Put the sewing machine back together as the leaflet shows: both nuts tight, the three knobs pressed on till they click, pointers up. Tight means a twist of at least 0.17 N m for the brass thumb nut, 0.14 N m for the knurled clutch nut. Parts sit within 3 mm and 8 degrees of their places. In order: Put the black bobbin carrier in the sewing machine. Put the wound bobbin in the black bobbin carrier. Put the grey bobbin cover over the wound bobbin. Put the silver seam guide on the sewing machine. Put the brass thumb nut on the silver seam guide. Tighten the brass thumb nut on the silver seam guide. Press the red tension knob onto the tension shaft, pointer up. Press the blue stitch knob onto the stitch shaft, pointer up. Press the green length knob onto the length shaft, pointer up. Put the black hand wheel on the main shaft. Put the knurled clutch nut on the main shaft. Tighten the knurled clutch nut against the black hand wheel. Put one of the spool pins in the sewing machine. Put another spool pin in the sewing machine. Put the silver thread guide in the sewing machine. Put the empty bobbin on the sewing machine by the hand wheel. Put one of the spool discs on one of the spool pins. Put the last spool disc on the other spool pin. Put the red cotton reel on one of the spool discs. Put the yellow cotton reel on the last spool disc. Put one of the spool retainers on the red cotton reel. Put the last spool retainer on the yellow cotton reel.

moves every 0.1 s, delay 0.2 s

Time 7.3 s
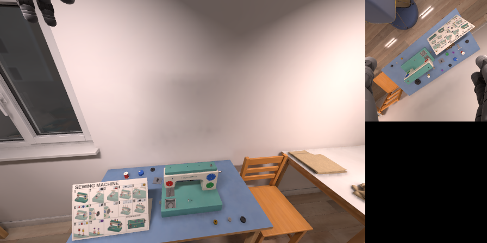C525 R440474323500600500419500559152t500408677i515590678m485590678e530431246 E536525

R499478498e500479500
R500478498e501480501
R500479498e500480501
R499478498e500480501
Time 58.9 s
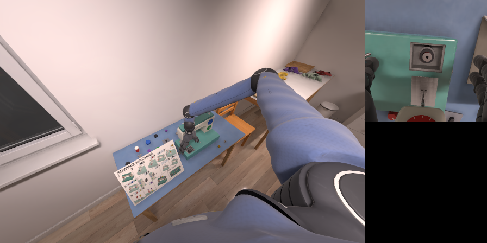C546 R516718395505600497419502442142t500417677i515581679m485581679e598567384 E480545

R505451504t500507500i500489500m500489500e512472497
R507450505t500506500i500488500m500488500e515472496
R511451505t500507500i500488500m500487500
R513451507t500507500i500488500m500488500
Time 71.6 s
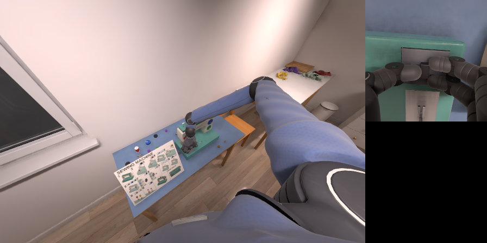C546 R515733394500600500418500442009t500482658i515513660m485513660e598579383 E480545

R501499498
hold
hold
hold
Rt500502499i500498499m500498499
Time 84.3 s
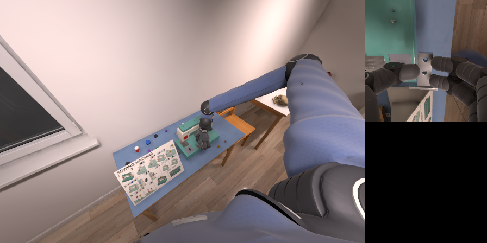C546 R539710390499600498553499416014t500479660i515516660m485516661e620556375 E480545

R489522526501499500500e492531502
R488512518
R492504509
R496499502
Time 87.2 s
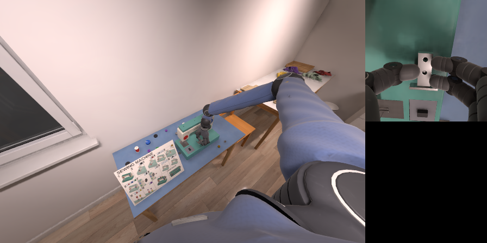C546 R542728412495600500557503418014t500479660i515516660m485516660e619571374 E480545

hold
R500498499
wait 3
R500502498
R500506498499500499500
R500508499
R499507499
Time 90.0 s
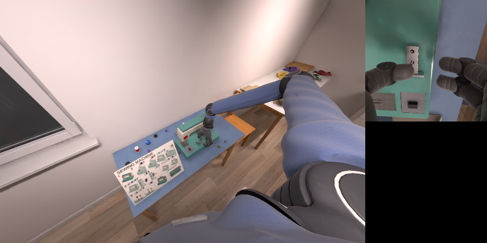C546 R545723407496600499557502418034t500471659i515527660m485527660e624568372 E480545

R521473479500503500500
R530471476499506499500e539495473
R540475478499512499500e544500466
R547484482499519499500e543499464
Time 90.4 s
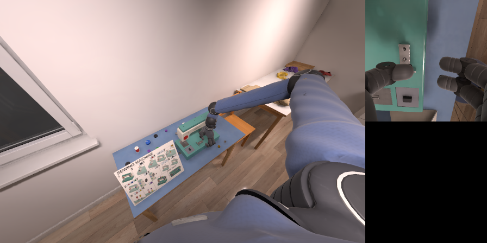C546 R552715401496600499554502416036t500470659i515528660m485528660e637564363 E480545

R546495492499527498500e531499472
R541503501498533498500e519503481
R534511511499538498500e509507490
R531518518500541497500e503510496
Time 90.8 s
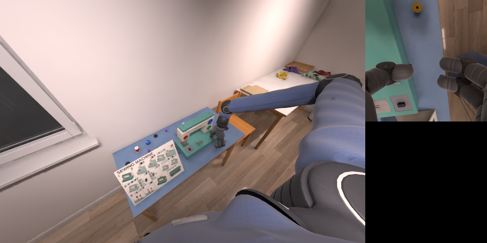C546 R570710396497600499524500403036t500470659i515528660m485528660e651564351 E480545

R525527522500540497500e493515505
R520534524500536498500e487519510
R512539522501528499500e482522514
R507540518501519499500e481523514
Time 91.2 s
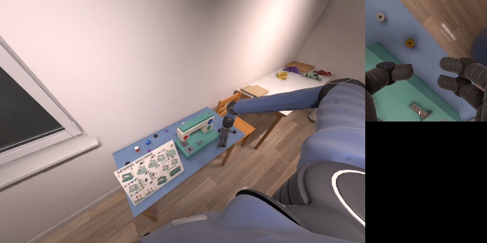C546 R583720404500600499466499406036t500470659i515528660m485528660e649569352 E480545

R502533510501510499500e484520511
R501523503e489514507
R500511500
R499502499501500500500
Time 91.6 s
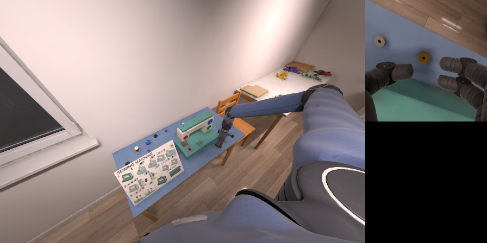C546 R587736411501600498443499418036t500470659i515528660m485528660e643576356 E480545

hold
hold
hold
hold
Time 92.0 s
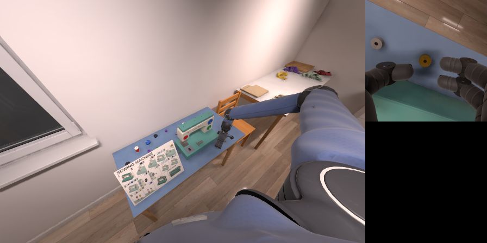C546 R587738411501600499443500418036t500470659i515528660m485528660e643577357 E480545

R500511500
R500524501
R500527500
R500522499
R499516498
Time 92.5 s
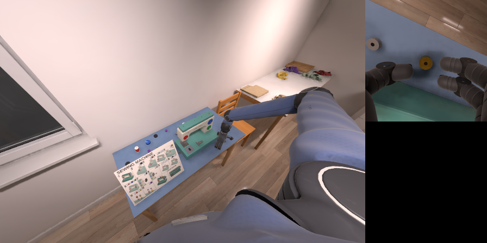C546 R587745412501600499443499418036t500470659i515528660m485528660e639582359 E480545

R499509499
R500503498
hold
hold
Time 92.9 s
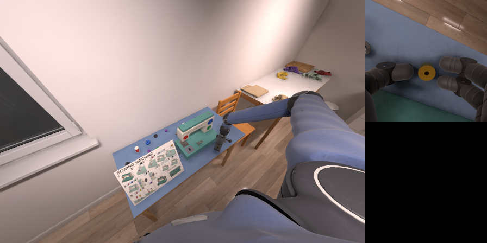C546 R587751412501600499443499418035t500470658i515528660m485528660e637585359 E480545

R500498498t500505500i500495500m500496500
R500496498
R500496498t500505500i500495500m500495500
Rt500503500i500495500m500496500
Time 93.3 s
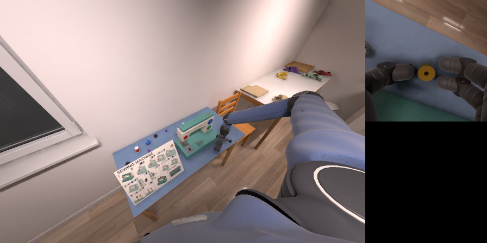C546 R587751412501600499443500418029t500474658i515525660m485525660e638584359 E480545

Rt500502500i500495500m500496500
Rt500502500i500495500m500496500
Rt500503500i500495500m500496500
R500498499t500504500i500495500m500496500
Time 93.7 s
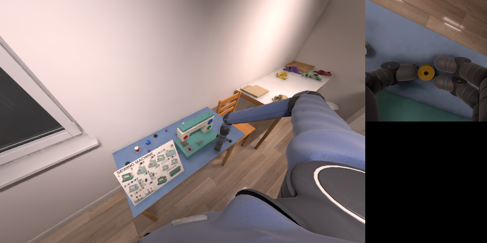C546 R587750412501600499443500418021t500477659i515519660m485521660e638584359 E480545

Rt500504500i500495500m500496500
Rt500499500i500499500m500496501
Rt500501499i500499499m500499500
Rt500503497i500497498m500498498
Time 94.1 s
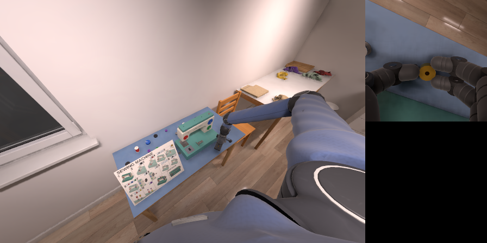C546 R587750412501600499443500418015t500479659i515515661m485517660e638584359 E480545

R499497499t500505497
R499496499t500504498
R500494499t500504499i500497499m500497499
R500492499e500495501
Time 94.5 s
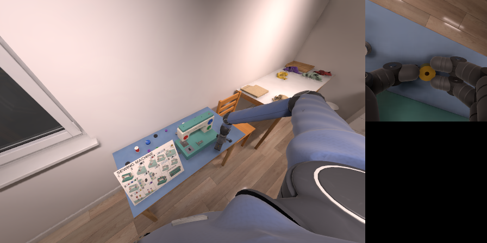C546 R587750412501600499443500418014t500480658i515515660m485517659e638584359 E480545

R500490499
R499488499i500496499m500496499
R499488499
R499489499
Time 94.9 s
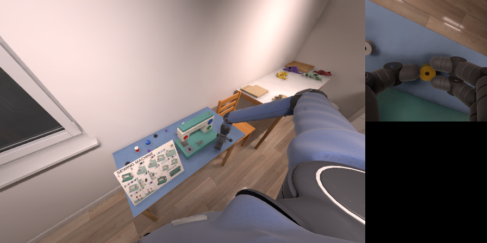C546 R587746412501600499443500418014t500480658i515515660m485517660e639581358 E480545

R499493499
hold
hold
R499487498500499500500
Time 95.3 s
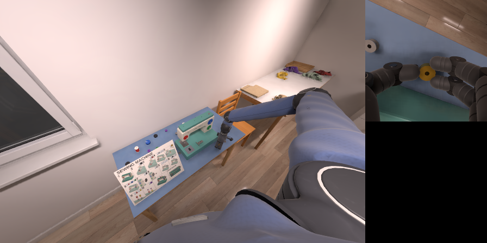C546 R587744412501600499443500418014t500480658i515514660m485517660e640580358 E480545

R499475494500496500500
R498466485500487500500
R494465475500478500500
R488468470500470500500t500504499i500496498m500496498e512482492
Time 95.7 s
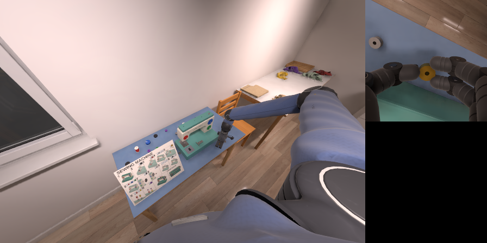C546 R587736409501600499451500413014t500480658i515514660m485517660e645575355 E480545

R481473468500463500500t500505498e507484496
R477480470499458499500i500495497m500495497e500488502
R474486474499457499500t500506497e493495507
R472492480499457499500m500494498e489497511
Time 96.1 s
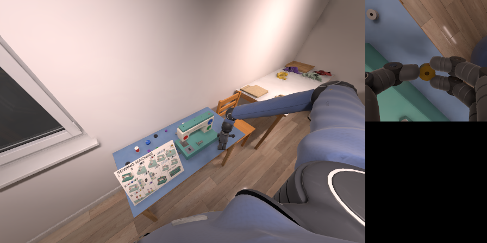C546 R579725397501600501502501400013t500480658i515514660m485517660e649568353 E480545

R471497485499458499500i500495498e484499515
R469498494499460500500e481504516
R465498504499463500500e478510517
R459495516499469499500
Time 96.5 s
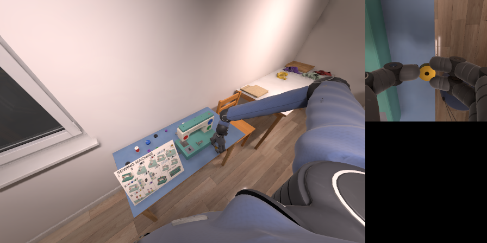C546 R567723391502600501561500420013t500480658i515514660m485516660e643568358 E480545

R454492525499474499500
R455493530500480500500
R462497529500486500500
R473502523500492500500
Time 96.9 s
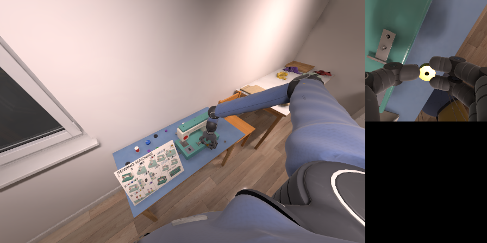C546 R549721400502600500587498451013t500480658i515514660m485516660e627570369 E480545

R483504515501496500500t500504499i500497499m500496498
R492503507t500505499
hold
Rt500505498
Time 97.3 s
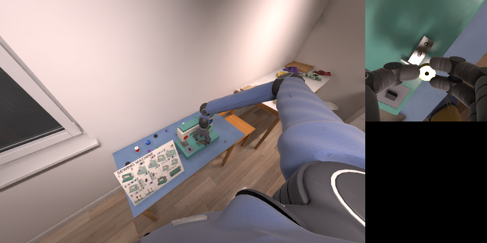C546 R541723408503600501591498459013t500479659i515514660m485516660e618571374 E480545

hold
R499499500
R499503503e496501502
R498507507501500501500e493505503
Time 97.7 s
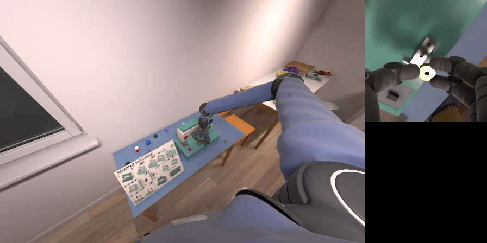C546 R541723408502600501591498458013t500480659i515514660m485516660e618572375 E480545

R498508508502500501500e495505502
R499507507e497505501
R499504504
R499502500
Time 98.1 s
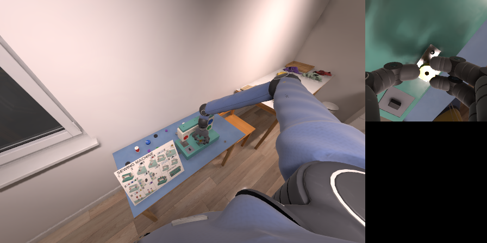C546 R541727412502600502591500458013t500480659i515514660m485516660e616572375 E480545

R499501498
R500501498
R500502498
R500503499
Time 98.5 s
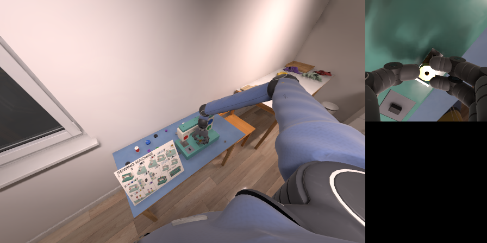C546 R540728412501600503591500458013t500480659i515514660m485516660e615573376 E480545

R500503499
R500502499
hold
R500499499m500495497
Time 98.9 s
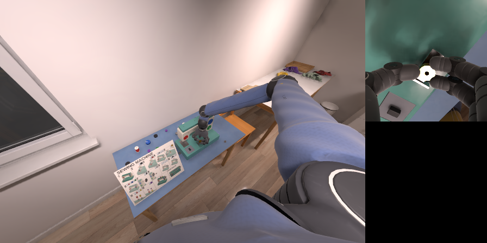C546 R540730412501600503591500458013t500480659i515514660m485516660e615574376 E480545

Rt500506497i500496498
Rt500507497m500494497
R500499499501501500500
R500499499501509500500
R500499499500520501500
R500499499500534501500
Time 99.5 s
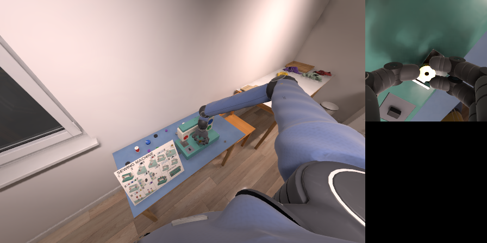C546 R540730412502600503588500453013t500480659i515514660m485516660e615575376 E480545

R500499499501545501500
R500499499501550501500e506513494
R499499499501551502500
R499499499501550502500
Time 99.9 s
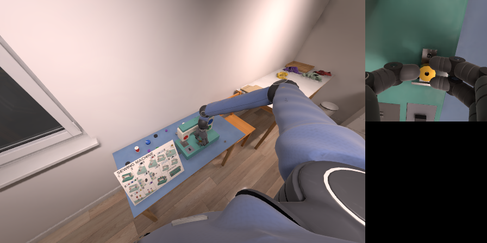C546 R541730412502600503546502411013t500480659i515513660m485516660e618580373 E480545

R499499499501550501500e504512495
R499499499501550501500
R499499499501550501500
R499499499501550501500e503512495
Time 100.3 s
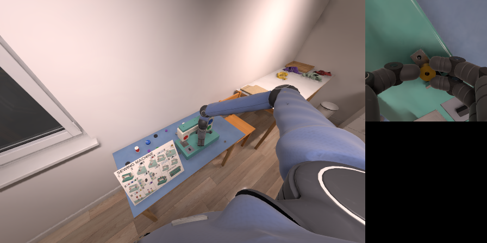C546 R541730413501600503472503404012t500480659i515514660m485516660e621585371 E480545

R499499499501551502500
R498499500501551502500
R498498500501550501500e501511496
R498499500501550501500
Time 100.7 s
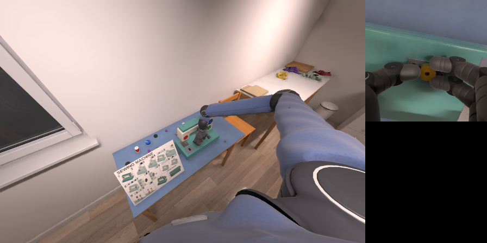C546 R541730412501600503414503449012t500480659i515514660m485516660e623590368 E480545

R498499500501550501500
R499498500501550502500e502511495
R499498500501549502500
R499499501501548501500
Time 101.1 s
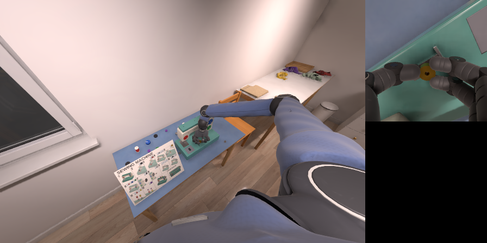C546 R541730412501600503402501521012t500480659i515514660m485516660e624594366 E480545

R499499501501548501500e500510496
R499498501501548502500
R499497501501548502500
R499497500501547501500e501509496
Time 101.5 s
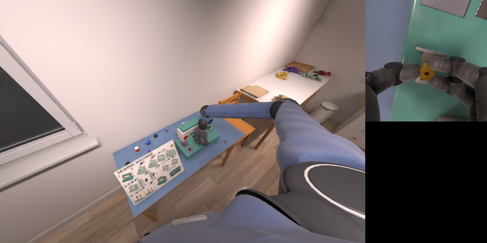C546 R541730412501600503441498580013t500480659i515514660m485516660e625598364 E480545

R499496500500540501500
R500495500500530501500
R500496500501517500500
R500496500501506500500
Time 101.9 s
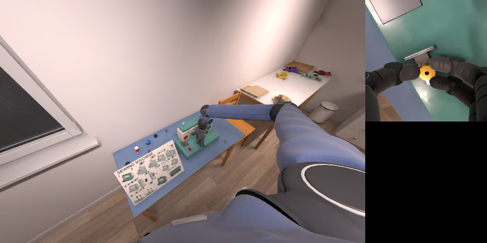C546 R540730412501600502496498600013t500480659i515514660m485516660e626602362 E480545

hold
hold
R500497500500499500500t500505497i500497499m500496498
R500497500500498500500t500502499i500499499m500499499
R500497500500497500500t500499500i500501500m500501500
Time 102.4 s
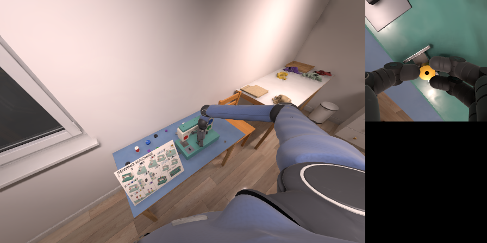C546 R540730412501600503501497600013t500480659i515514660m485516660e626602361 E480545

R500498500500496500500t500498500i500502500m500502500
R500498500500491500500t500497500i500503500m500503500
R500498500500484500500t500496500i500505500m500505500
R500498500500470499500t500496499i500508499e498493504
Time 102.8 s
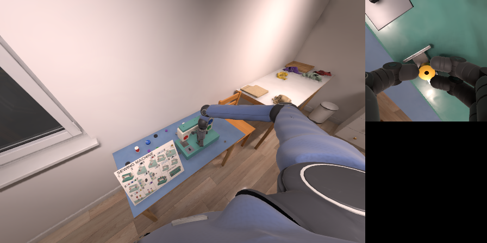C546 R540730412501600503497497600017t500477660i515515661m485518660e626602362 E480545

R500498499500458499500t500498499i500506499
R499498499500452499500t500501499i500503500
R500499498499452498500t500502500e497491506
R499498499499452498500t500502500
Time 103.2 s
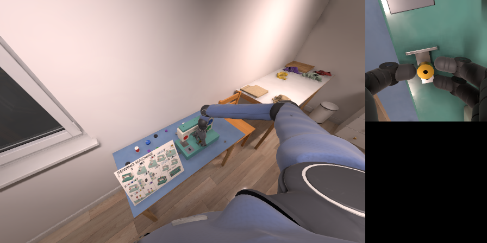C546 R541730412501600503449498586026t500474659i515522660m485522660e625599363 E480545

R499498499499451499500
R500498500499452499500e497491505
R500498499500452499500
R499498499500452499500
